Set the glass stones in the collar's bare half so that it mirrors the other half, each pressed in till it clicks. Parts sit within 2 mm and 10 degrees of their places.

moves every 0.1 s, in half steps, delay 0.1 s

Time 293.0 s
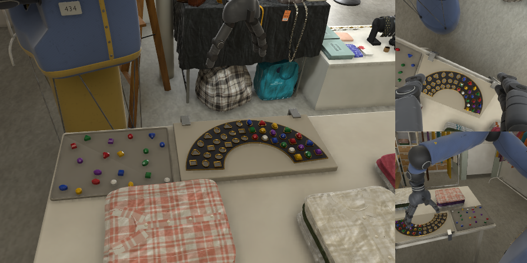C541 R534625479500600500587500549152t500408677i515590678m485590678e434515438

R500498503
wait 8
R499498498t500501500i500499500m500499500
R495494486500502500500t500509500i500491500m500491500
R491490472498506501500t500512500i500488500m500488500
R485484454498510501500t500511500i500489500m500489500e474474499
R481480439500514500500t500509499i500490499m500490499e463466498
R476474423500516500500t500507500i500489500m500489500e455476481
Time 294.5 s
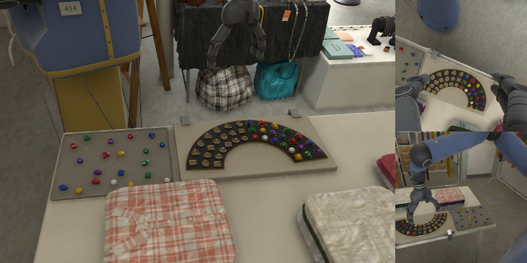C541 R532623472500600500589500545135t500421677i515578679m485578679e429511437

R473474408500518500500t500506500i500489500m500489500e454492469
R472472401500520500500t500506500i500489500m500489500e455496467
R472472401500520500500t500507500i500489500m500489500e457496470
R472470401498520501500t500507500i500489500m500489500
R473472405498520501500t500508500i500489500m500489500e463482491
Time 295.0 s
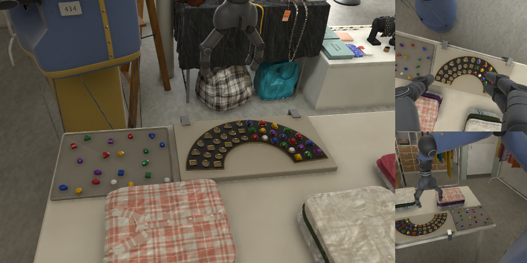C541 R525617447500600501596500529108t500431677i515561678m485561678e417508429

R473472405498520501500t500508500i500488500m500488500e464472502
R472470403497520500500t500509499i500488497m500488497e468480497
R475470404497520500500t500509500i500488492m500488492e473494488
R475472404500520500500t500509500i500488486m500488486e479500486
R473472402500520500500t500509500i500488485m500488485e482500489
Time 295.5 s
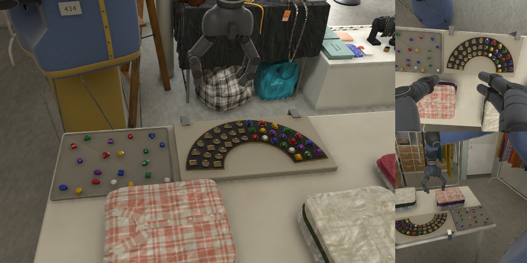C541 R518610421500600500599500511077t500443677i515543673m485543673e407504427

R472472403498520501500t500511495i500489489m500489489
R473470405498520501500t500512490i500490495m500490495
R475470404497520500500t500512485i500491498m500491498
R475474404497520500500t500512486i500494499m500494499
R474472407498520501500t500510491i500495500m500495500e508504501
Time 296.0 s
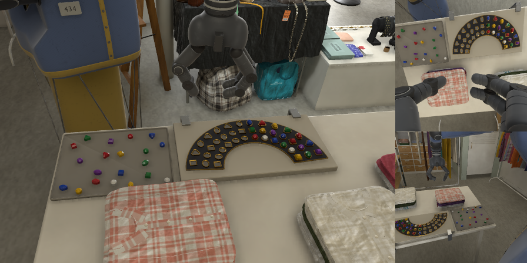C541 R511603394501600501600500493043t500461665i515527660m485527660e403505424

R477476420498518501500t500508496i500495500m500495500e516492515
R483478435498514501500t500506499e517490520
R487482452497510500500t500505500i500497500m500497500
R490488467497508500500t500507500
R495494484
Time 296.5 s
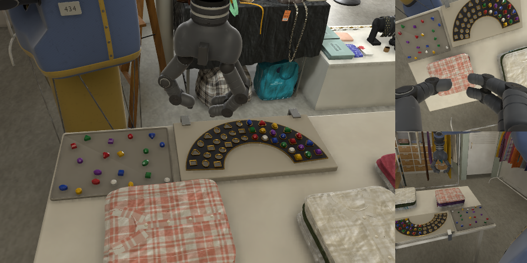C541 R506597376501600501598500480026t500472659i515521660m485521660e405503426

Rt500505500
R501498504498500501500t500500499i500498499m500498499
Rt500502498i500496498m500496498
Rt500500499i500499500m500499500
Rt500503499i500498499m500498499
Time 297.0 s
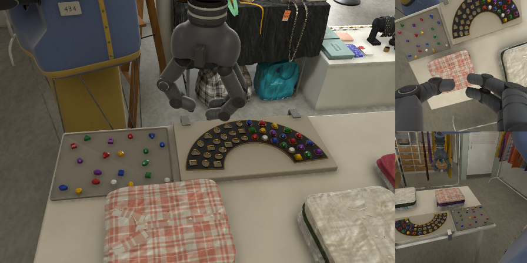C541 R506597374500600500598500478019t500477657i515519659m485519659e405503427

R501496504t500501501i500502501m500502501
R502496506
hold
hold
hold
B496498504
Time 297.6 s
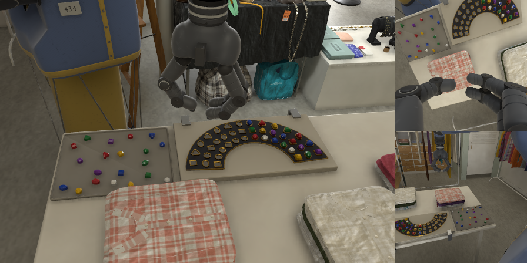C541 R506597374500600500598500478019t500479658i515520660m485520660e405503427

B486493516
B473486532
B461479546
B453474556
B450473559
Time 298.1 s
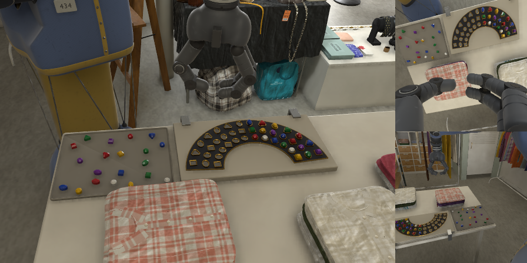C541 R514597399500600500600500491019t500479658i515520660m485520660e407502438

B453475555
B462479545
B474486531
hold
hold
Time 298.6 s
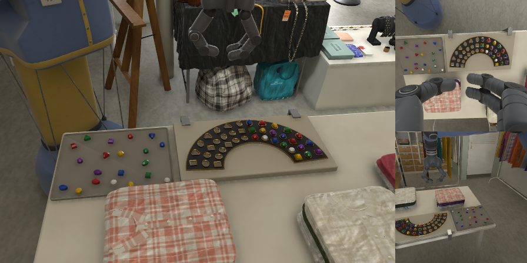C541 R519597427500600500600500504019t500479658i515520660m485520660e409504452

hold
hold
R493490508
hold
hold
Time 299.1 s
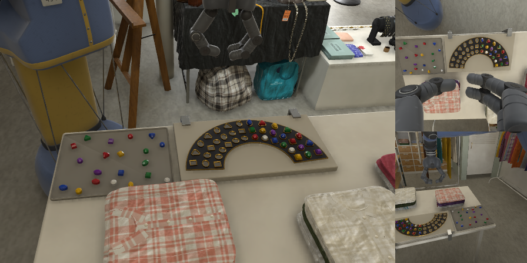C541 R519597427500600500600500504019t500479658i515520660m485520660e408503451

hold
R486504505
R468510507
R448516507500498500500
R434524510
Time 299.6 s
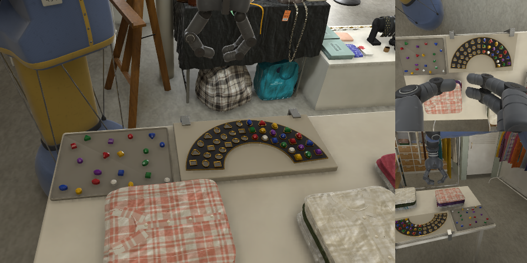C541 R513600427500600500600500505019t500479658i515520660m485520660e402502446

R417534510500498500500
R403540511500498500500e413502438
R397542510e411504442
R397544513501498502500e412510444
R397548513501496502500e416516446
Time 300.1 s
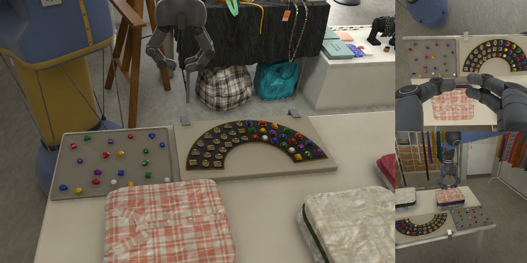C541 R489610429501600499600499506019t500479658i515520660m485520660e379502431

R398550512e419518449
R398552512501498502500e418520452
R398552512501498502500e421522455
R398552512501496502500e423526458
R401554512e425528461
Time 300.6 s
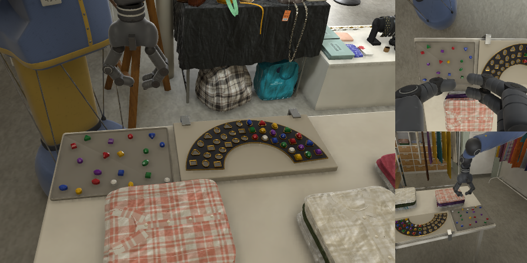C541 R462625431501600500600499509019t500479658i515520660m485520660e356507419

R401558512501498502500e427532463
R406560511501498502500e429534466
R406562511500496500500e431544462
R408566512e430572448
R413570511501498502500e436578448
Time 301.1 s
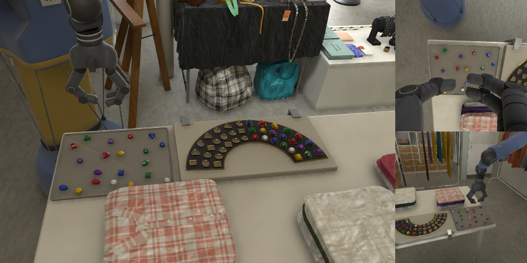C541 R437641434501600499599499512019t500479658i515520660m485520660e337517408

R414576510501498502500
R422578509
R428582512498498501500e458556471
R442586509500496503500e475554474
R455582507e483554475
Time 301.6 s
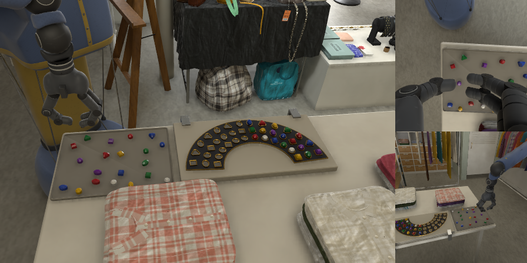C541 R417663435500600500599500514019t500479658i515520660m485520660e326533400

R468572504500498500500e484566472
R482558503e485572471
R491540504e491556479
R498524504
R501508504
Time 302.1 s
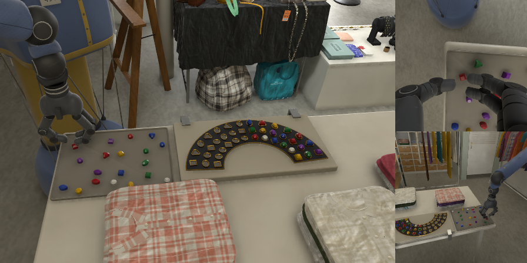C541 R413678435500600500599500515019t500479658i515520660m485520660e324546395

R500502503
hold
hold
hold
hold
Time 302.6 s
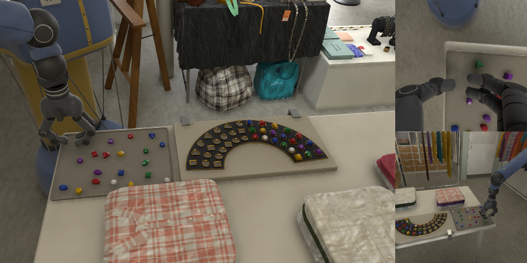C541 R413679435500600500599500515019t500479658i515520660m485520660e324546394

R503478500
R505460494
R513448478
R524452459500502500500
R534480442e504494502
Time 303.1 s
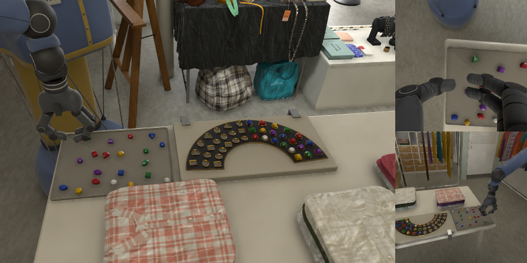C541 R415670430501600500599499514019t500479658i515520660m485520660e322543396

R537514437500504500500e519510495
R530538450e524522492
R517544470498502501500
R506534488
R502522499499502498500
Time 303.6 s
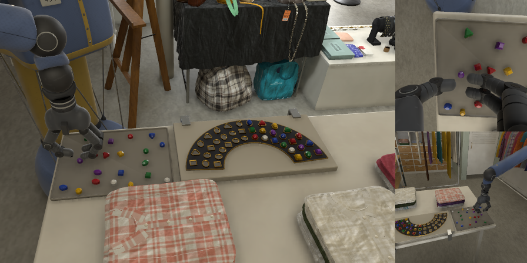C541 R422678419499600500599501512019t500479658i515520660m485520660e327546394

R501510502
hold
hold
hold
R500494503499498496500e479516496
R498494504500498490500e457532493
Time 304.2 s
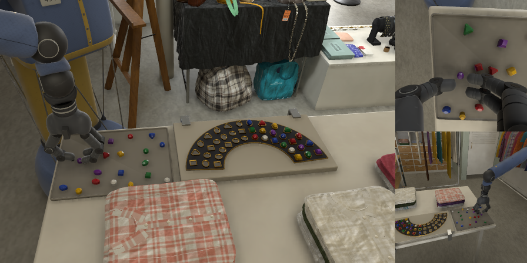C541 R422679419500600500599500512019t500479658i515520660m485520660e326548394

R495496504502498486500e434550490
R497498502504498482500
R498500501502498483500
R500500503500498487500
R501500504
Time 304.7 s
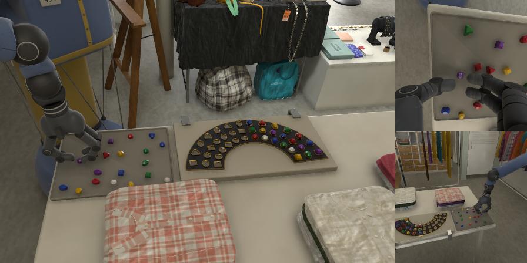C541 R422679419513599502598486514019t500479658i515520660m485520660e312557392

R500498503500500497500
R500498503
hold
R500500503
R500510503
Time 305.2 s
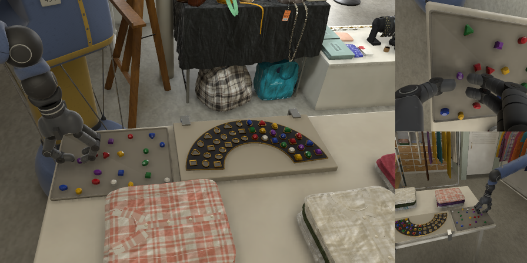C541 R421679419515599502598484514019t500479658i515520660m485520660e310558393

R498520501
R498520501
R500512503
R500504503
hold
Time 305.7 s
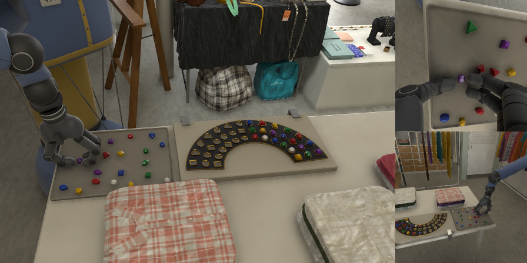C541 R421684419515599502598484514019t500479658i515520660m485520660e311560392

hold
Rt500505500i500495500m500495500
hold
hold
Rt500503500i500495500m500495500
Rt500503500i500495500m500495500
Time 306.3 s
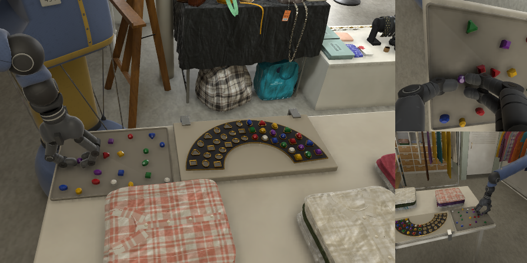C541 R421684419515599502598484514010t500483658i515516660m485515660e311560392

Rt500498500i500501500
Ri500501500m500495500
Rm500495500
Rt500501500i500499500m500501500
Rt500504499i500497499m500500499
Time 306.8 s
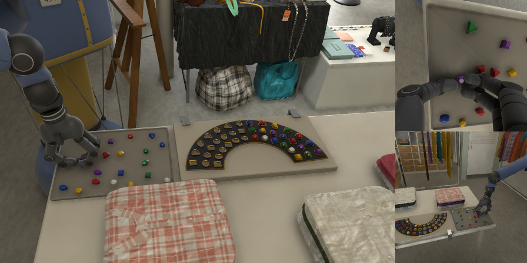C541 R421684419515599502598484514008t500481658i515516660m485509660e311560392

Rt500505499i500496499m500500499
hold
R500494503
R501486502
R505474504i500496498m500499500
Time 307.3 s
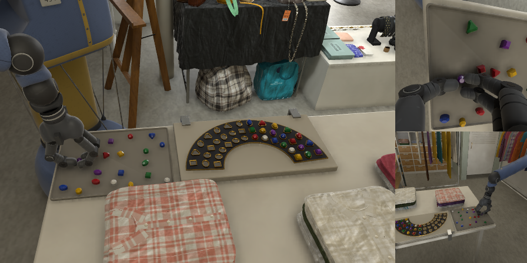C541 R421683419515599502598484514006t500484659i515515661m485509659e310560392

R514460505500496500500t500503498
R531452504500494500500e520476503
R555448503500492500500e541468501
R576452505500492500500e570466502
R592462506500494500500e587470502
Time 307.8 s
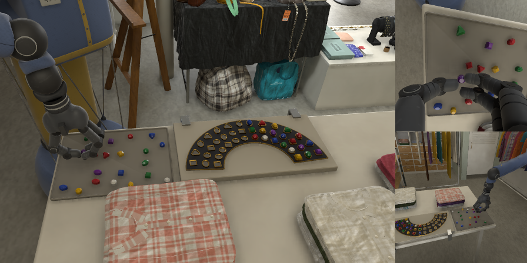C541 R430673419516599503597484518005t500484659i515515660m485508659e319553393

R602474505500494500500e597478502
R608484506500494500500e602488503
R609494508499494498500e602496505
R609496508499494498500e602498508
R609496508499492498500e601500511
